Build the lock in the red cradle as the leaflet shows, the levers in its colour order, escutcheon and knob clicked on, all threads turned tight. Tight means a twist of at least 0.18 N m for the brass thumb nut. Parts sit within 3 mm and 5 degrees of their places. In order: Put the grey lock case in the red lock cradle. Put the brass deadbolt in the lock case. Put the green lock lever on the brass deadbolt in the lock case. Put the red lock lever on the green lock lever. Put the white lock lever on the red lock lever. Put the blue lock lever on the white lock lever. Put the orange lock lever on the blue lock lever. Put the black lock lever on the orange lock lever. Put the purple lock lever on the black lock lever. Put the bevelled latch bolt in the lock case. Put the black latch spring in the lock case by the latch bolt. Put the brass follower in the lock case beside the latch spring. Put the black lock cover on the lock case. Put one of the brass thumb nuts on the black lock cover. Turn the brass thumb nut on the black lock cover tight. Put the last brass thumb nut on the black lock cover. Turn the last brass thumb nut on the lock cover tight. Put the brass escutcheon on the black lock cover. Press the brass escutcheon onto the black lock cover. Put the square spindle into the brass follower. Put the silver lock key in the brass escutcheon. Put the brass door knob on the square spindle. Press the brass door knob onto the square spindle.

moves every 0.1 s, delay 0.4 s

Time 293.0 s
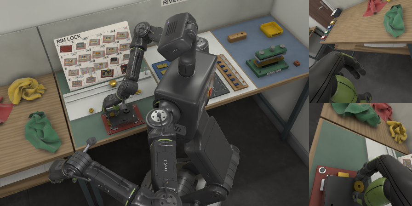C550 R437823506500600500401500510017t513531624i524562625m507565626r490542556l478542551e480747575 L413766387500600500592500461036t515479625i524428626m506428626r490460566l478461560e501731345

hold
hold
R501499501500506500500
R500499501500513500500
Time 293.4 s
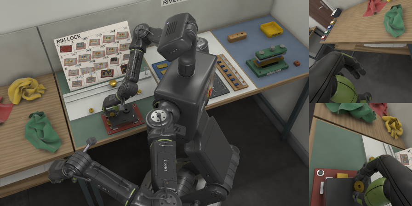C550 R437824506500600500401500516017t513531624i524562625m507564625r490543556l478542550e480748573 L413766388500600500592500461036t515479625i524428626m506428626r490460566l478461560e501731345

R500499501501515500500e492506488
R500499501501515500500
R500499502500515500500
R501499502500514501500
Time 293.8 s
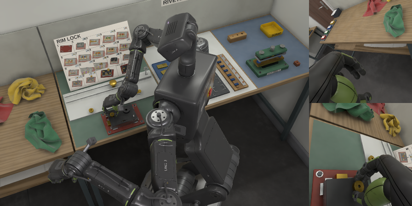C550 R437824506500600499403501525017t513531624i524562625m506564625r490543556l478542550e479750572 L413766388500600500592500461036t515479625i524428626m506428626r490460566l478461560e501731345

R501499502500509501500
R500499502500504500500t508524492
hold
hold
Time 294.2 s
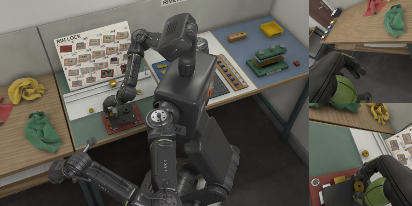C550 R436824506501600500410501543016t512531624i525561625m506564625r490543556l478542550e477752568 L412766387500600500592500461036t515479625i524428626m506428626r490460566l478461560e501731345

R500499502500506500500t510523491e496500494
R500499502500513500500
R500499501500515501500
R500499502501516501500
